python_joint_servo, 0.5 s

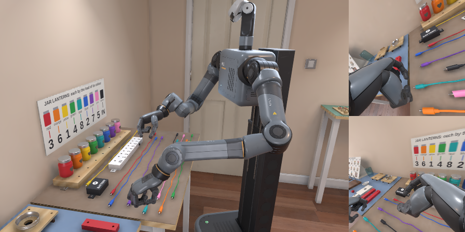R joints 25 17 -56 106 -8 -57 101, 541 130 196, 19 68 -70, 98 -20 7, 13, tips 24 26 124, 25 67 124, 6 44 75, -13 40 67. L joints 5 51 -20 94 35 -47 25, 574 405 46, 1 0 -100, -100 -1 -1, 6, tips 17 -30 107, 25 -62 109, 6 -44 75, -13 -40 66. Torso joints 732. Base. Camera 597 1140 617, -17 -93 -31, -98 17 1
right.servo_j([0.439, 0.300, -0.977, 1.847, -0.131, -0.992, 1.766])
right.gripper.move(0.013)
right.move_thumb(0.024, 0.026, 0.124)
right.move_index(0.025, 0.067, 0.124)
right.move_middle(0.006, 0.044, 0.075)
right.move_ring(-0.013, 0.040, 0.067)
left.servo_j([0.088, 0.893, -0.344, 1.643, 0.614, -0.822, 0.430])
left.gripper.move(0.006)
left.move_thumb(0.017, -0.030, 0.107)
left.move_index(0.025, -0.062, 0.109)
left.move_middle(0.006, -0.044, 0.075)
left.move_ring(-0.013, -0.040, 0.066)
torso.move(0.732)
base.move(0.000, 0.000, 0.000)

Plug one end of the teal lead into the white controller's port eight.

right.move_index(0.026, 0.066, 0.124)
right.move_ring(-0.013, 0.040, 0.066)
left.servo_j([0.077, 0.833, -0.378, 1.591, 0.542, -0.767, 0.444])
left.move_thumb(0.017, -0.030, 0.108)
left.move_ring(-0.013, -0.041, 0.066)
